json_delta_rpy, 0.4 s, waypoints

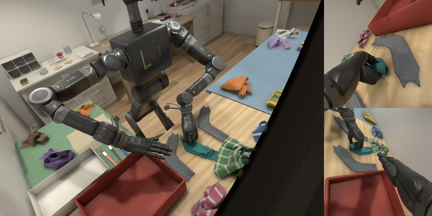R 371 -360 958, 4 4 -100, 64 77 5, 28, tips 56 104 74, 26 141 100, 4 153 102, -17 145 97, -40 123 85. L 364 -105 818, 10 -9 -99, -74 66 -13, 8, tips 16 -40 121, 21 -61 124, 4 -64 124, -13 -61 122, -28 -63 109. Base. Camera 843 -561 1619, -63 44 -64, 68 72 -17

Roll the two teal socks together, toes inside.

{"right": {"position": {"x": 0.0, "y": 0.2, "z": 0.1}, "grip": 0.30, "thumb": {"thumb_x": 0.7, "thumb_y": -0.4, "thumb_z": -0.1}, "index": {"index_x": 0.3, "index_y": 2.9, "index_z": -4.3}, "middle": {"middle_x": -0.1, "middle_y": 0.1, "middle_z": -0.1}}, "left": {"position": {"x": 1.7, "y": -0.7, "z": 2.3}, "rotation": {"roll": 1.2, "pitch": 1.6, "yaw": 0.0}, "grip": 0.00, "thumb": {"thumb_x": 0.0, "thumb_y": -5.4, "thumb_z": -1.1}, "index": {"index_x": -0.1, "index_y": 5.5, "index_z": -0.4}, "middle": {"middle_x": 0.0, "middle_y": 3.0, "middle_z": 0.1}, "ring": {"ring_x": 0.0, "ring_y": 2.7, "ring_z": 0.0}, "little": {"little_x": 0.0, "little_y": 2.6, "little_z": 0.0}}, "base": {"forward": 0.2, "left": -0.1, "turn_left": 0.0}}
